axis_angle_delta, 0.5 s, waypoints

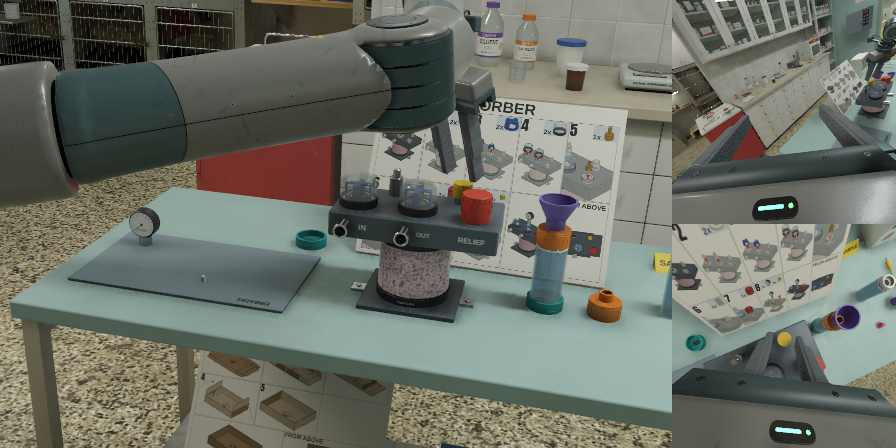R 758 -535 207, 33 -14 -93, -39 -92 0, 41. L 602 181 443, 83 -51 -20, -55 -82 -17, 128. Base. Camera -390 -825 575, 85 37 -37, 41 -91 3

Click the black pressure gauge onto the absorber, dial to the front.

right position: -1.5 9.2 5.5; rotation: -0.01 -0.03 1.00 8.6; gripper: 6.6
left position: 0.0 0.1 0.0; rotation: -0.16 -0.97 -0.19 0.1
base: -0.1 0.0 0.0
